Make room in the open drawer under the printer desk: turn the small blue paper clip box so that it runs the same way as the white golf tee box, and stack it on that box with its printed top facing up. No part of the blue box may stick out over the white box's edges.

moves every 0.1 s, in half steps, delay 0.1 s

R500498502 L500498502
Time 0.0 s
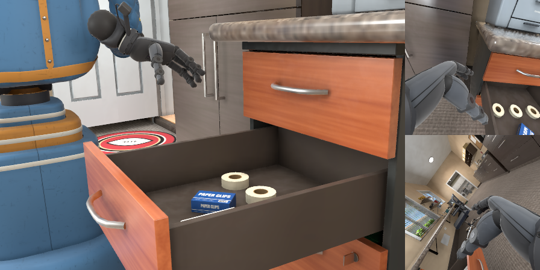C514 R398507403598501480480502402096t517487622i529606624m506607625r482607621e305511493 L487528494549571449428500431096t517513622i529394624m506393625r482393621e444507577

R500504502 L500504502e484506498
R500520500e511520506 L500520502e458516496
R500538500e517534510 L498536500e446526497
R498546500502500500500e513538510 L498544500500500500500e450528495
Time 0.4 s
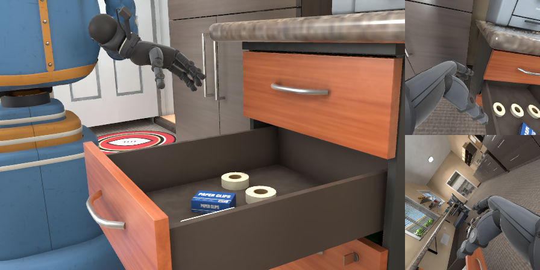C514 R398511403598501480480503402096t517487622i529606624m506607625r482607621e306513494 L487531494549571449428500431096t517513622i529394623m506393625r482393621e440509577

R498544502e509538507 L500544502e456526496
R500536502498500500500e509536505 L500538502e460524495
R500524502e509534505 L500526502e465522493
Re507520505 L500508502e471510494
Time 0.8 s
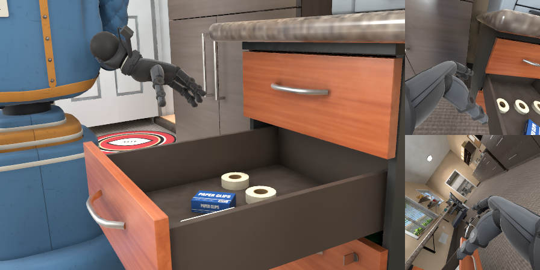C514 R398521403598501480480503402096t517487622i529606624m506607625r482607621e308521496 L487541494549571450428500431096t517513622i529394623m506393625r482393621e430514576

R500496502 Le484502496
hold
hold
hold
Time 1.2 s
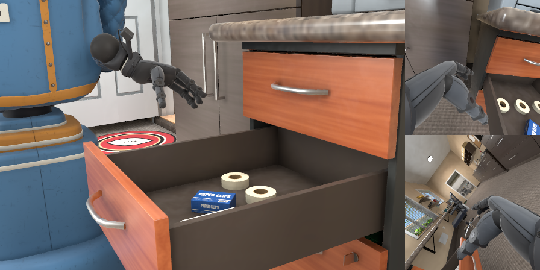C514 R398521403598501480480503402096t517487622i529606624m506607625r482607621e309523497 L487541494549571449428500431096t517513622i529394623m506393625r482393621e426515576

R500498502
Lr500502500
Lr502520501
Lr504551488
Lr505563459
Lr503546449
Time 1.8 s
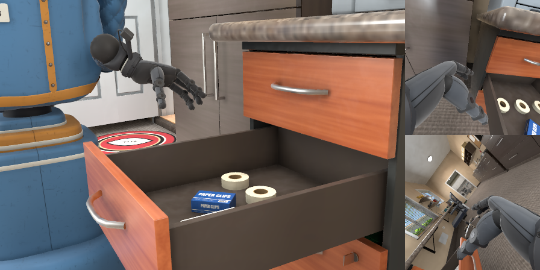C514 R398521403598501480480503402096t517487622i529606624m506607625r482607621e309523497 L487541494549571449428500431096t517513622i529394623m506393625r484415621e426515576

hold
hold
Lr500500494
L502502500498500500500t500498501i500502501m500503500r500499496
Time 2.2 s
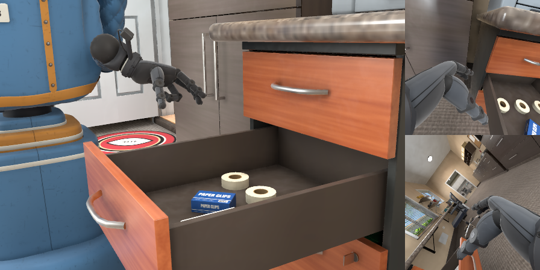C514 R398521403598501480480503402096t517487622i529606624m506607625r482607621e309523497 L487541494549571449428500431096t517513622i529394623m506393625r487461571e426515576

L515520494487502506500t500492502i499508501m500508500e533504510
L530540488474506511500t500489502i499511501m500512500r500499498
L538548489462510511500i499511500m500512500
L533540496452514510500t500495500i500504500m500505500
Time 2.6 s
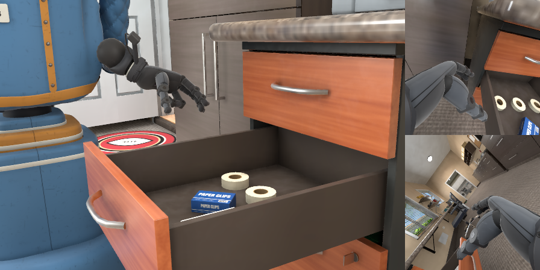C514 R398521403598501480480503402096t517487622i529606624m506607625r482607621e309523497 L491546492545568442427490433088t517506624i528402625m506400625r487460567e432515578

L519506511452520500500t500497500i500504500m500505500
L505472521458524484500t500497500
L489448519474528468500t499500500i500501500m500501500
L478438511490530456500t500492501i500504501m500504500r500500499
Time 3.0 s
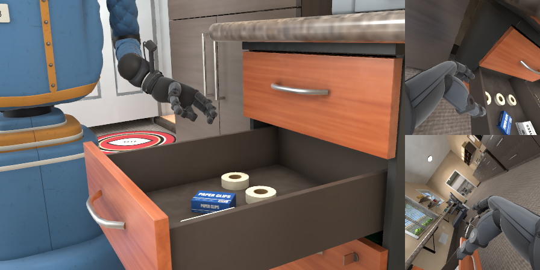C514 R398521403598501480480503402096t517487622i529606624m506607625r482607621e309523497 L495548492535543417418471451075t517500624i528408625m506408625r487460567e439505592

L473440503502530452500t500499500i500501500m500501500r500501500
L471450494511530451500t500497500i500502500m500502500r500501500
L469458488513528449500t500489500i500506500m500506500r500500498
L470464484515526450500t500501499i500499500m500499500r500499500
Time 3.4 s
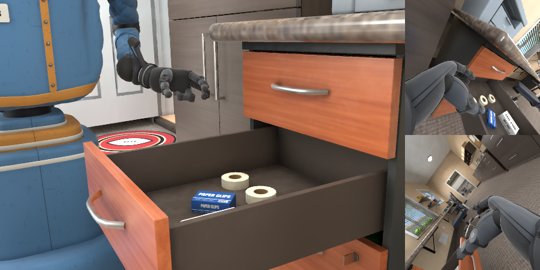C514 R398521403598501480480503402096t517487622i529606624m506607625r482607621e309523497 L490535493527532409404502472070t517497624i527410625m506410625r487460567e439496599

L472468480517526450500
L473472478517524450500
L473478474517522450500t500503500m500498500r500500501
L475482473519522450500
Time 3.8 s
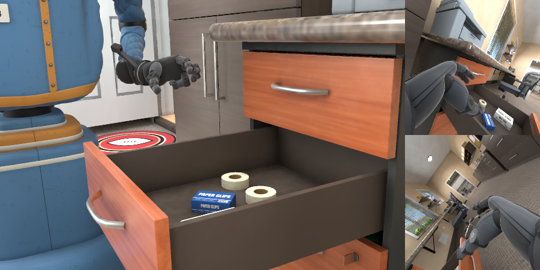C514 R398521403598501480480503402096t517487622i529606624m506607625r482607621e309523497 L483529488522535409409541493070t517497623i528410625m506410625r487459566e444495600

L478486469521522450500
L476488465521522450500
L479490463521520450500
L483494461523518451500
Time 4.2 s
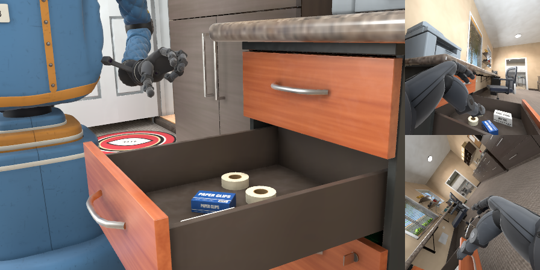C514 R398521403598501480480503402096t517487622i529606624m506607625r482607621e309523497 L478526481522541411432571516072t517498624i528410625m506409625r487459567e450497599

L485498458523518451500
L488500456525518451500
L492504453527518451500
L497508449526516453500
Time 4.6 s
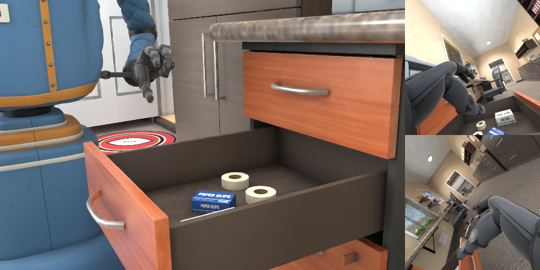C514 R398521403598501480480503402096t517487622i529606624m506607625r482607621e309523497 L475527472527548416466586538072t517498624i528410625m506409625r487459567e452502595

L503514446528516453500
L510518443532518456500
L520526438536518460500
L529536435539518465500
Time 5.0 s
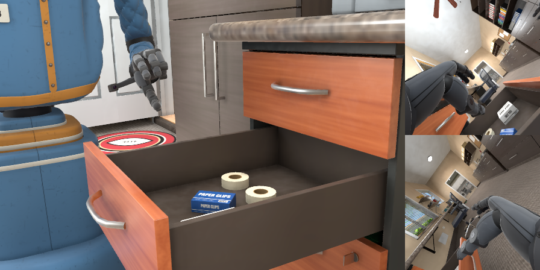C514 R398521403598501480480503402096t517487622i529606624m506607625r482607621e309523497 L476530460535555424503581559072t517498624i528410625m506409625r487459567e450511586

L537546432546518472500
L545554433551516481500e519558390
L550562440556512491500e555544392
L555564449557508497500e567530390
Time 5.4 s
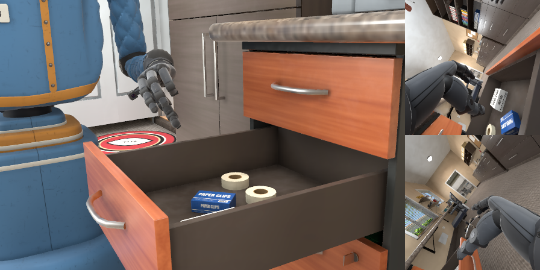C514 R398521403598501480480503402096t517487622i529606624m506607625r482607621e309523497 L485541445539570440528553580072t517498624i528410625m506409625r487459567e450525565

L552558458554506503500e565518392
L545550466552504507500
L536538474543502508500
L527526481531500506500
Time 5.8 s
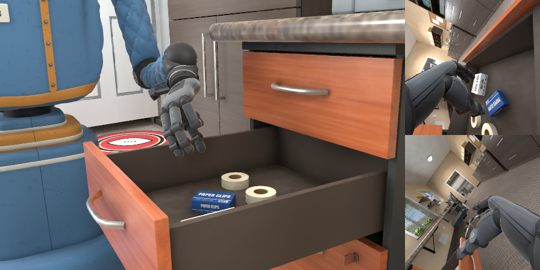C514 R398521403598501480480503402096t517487622i529606624m506607625r482607621e309523497 L496556436536589471532517593072t517498624i528410625m506409625r487459567e464529542

L513512492518500504500
L502502498
L498498502500500500500
hold
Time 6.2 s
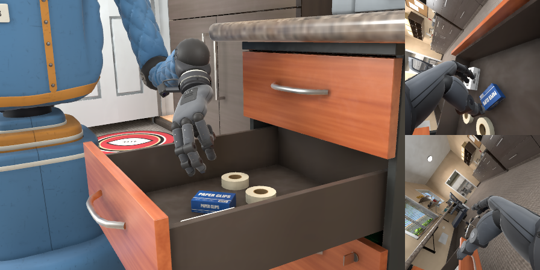C514 R398521403598501480480503402096t517487622i529606624m506607625r482607621e309523497 L500560434533593486532503595072t517498624i528410625m506409625r487459567e470528534

L500500500
L506514499
L512528498
L517542496
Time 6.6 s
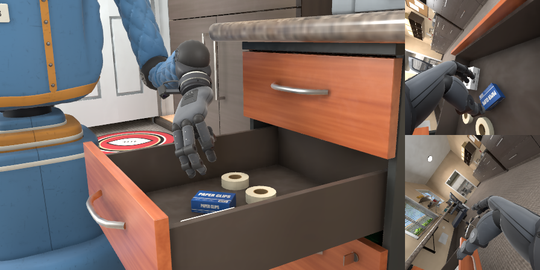C514 R398521403598501480480503402096t517487622i529606624m506607625r482607621e309523497 L500561434533593486532503595072t517498624i528410625m506409625r487459567e470528534

L519552494
L512552498
L506546499
L502536500e489504492
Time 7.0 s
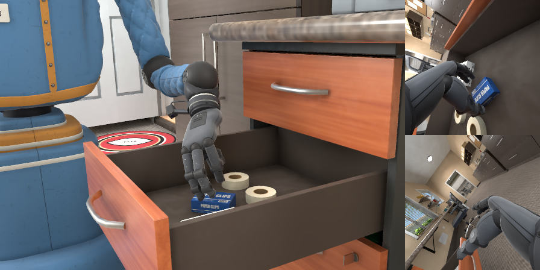C514 R398521403598501480480503402096t517487622i529606624m506607625r482607621e309523497 L504572433533593486532503595072t517498624i528410625m506409625r487459567e471528533

L500524502500498500500e489504492
L498512502
hold
hold
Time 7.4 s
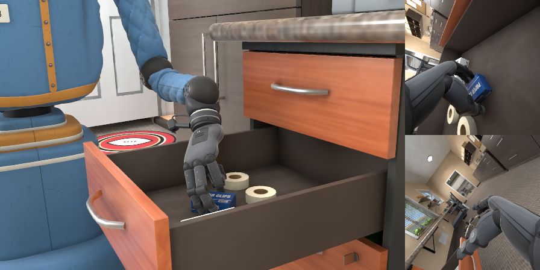C514 R398521403598501480480503402096t517487622i529606624m506607625r482607621e309523497 L504579433533593486531503595072t517498624i528410625m506409625r487459567e469528532

hold
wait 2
L500494502
hold
hold
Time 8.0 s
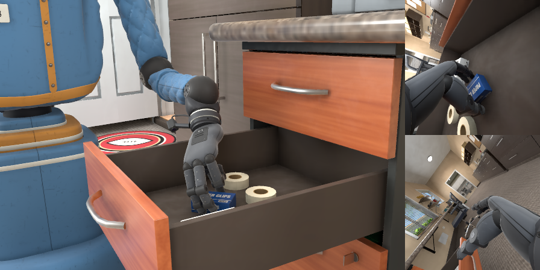C514 R398521403598501480480503402096t517487622i529606624m506607625r482607621e309523497 L504579433533593486531503595072t517498624i528410625m506409625r487459567e469528532

hold
Lt500495500i500504500m500506500
Lt500490500i499510500m500511500
L500496500t500489500i499511500m500512500
Lt500489500i499511500m500512500
Lt500491500i500504500m500505500
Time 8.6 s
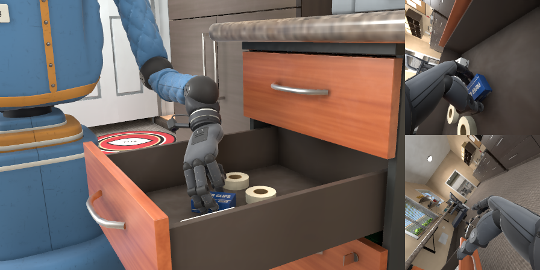C514 R398521403598501480480503402096t517487622i529606624m506607625r482607621e309523497 L504579433533593486531503595055t517490624i527418625m506418625r487459567e469528532

Lt500498500i500505500m500505500
Li500502499m500502499r500500499
Lt501493499i500505499m500505499r500500497
Lt501487498i500505499m500505498
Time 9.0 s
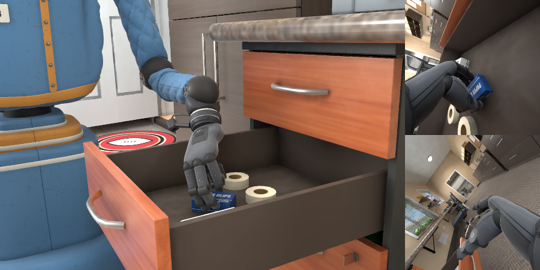C514 R398521403598501480480503402096t517487622i529606624m506607625r482607621e309523497 L504578433533593486531503595047t516487624i526423625m506423625r487459566e469528532

Lr500500497
Lt501486498i499507499m500508498r500500497
Lr500500497
Lr500500497
Lr500500497
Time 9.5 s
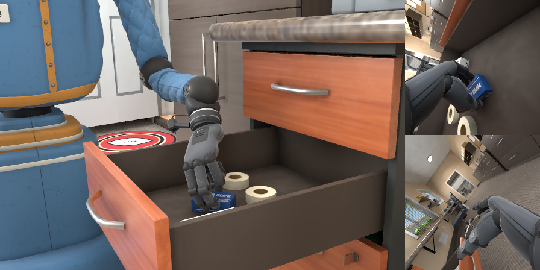C514 R398521403598501480480503402096t517487622i529606624m506607625r482607621e309523497 L504579433533593486531503595045t517485623i526424624m506424624r487459561e469528532

hold
L498488500r500499497
L498472500
L501456494500494500500
L500442482500482500500r500499499e496500481
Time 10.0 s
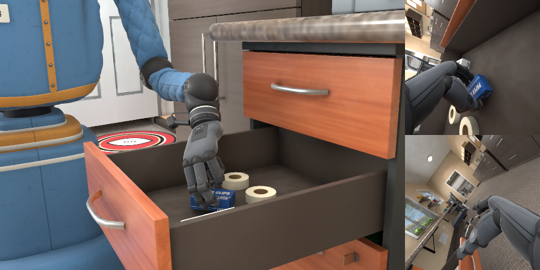C514 R398521403598501480480503402096t517487622i529606624m506607625r482607621e309523497 L504576433533593486531503595045t517485623i526424624m506424624r487459558e469528532

L499440466500470500500e499498466
L498446451500460500500e499496447
L500456439500456500500e497492433
L503468436500454500500e498488423
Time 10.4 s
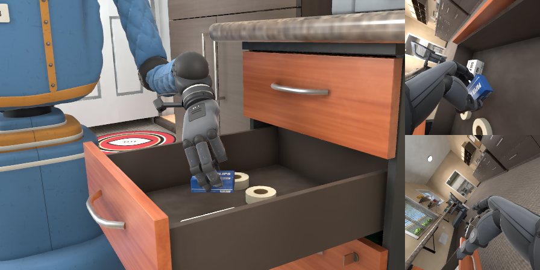C514 R398521403598501480480503402096t517487622i529606624m506607625r482607621e309523497 L504565426535593493510503599045t517485623i526424624m506424624r486458557e469528525

L501480434500454500500e499482419
L501488430498456500500e499476415
L501494432498460498500e505468416
L501504436500466498500e511462419
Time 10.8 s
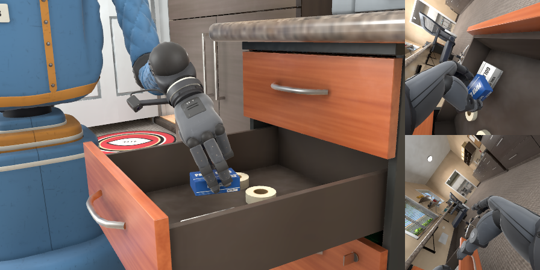C514 R398521403598501480480503402096t517487622i529606624m506607625r482607621e309523497 L505560411535593506476503597045t517485623i526424624m506424624r486458557e468524507

L501510446500474500500e515462433
L501514462498486500500e516470454
L501510480498494500500e513480476
L501502494
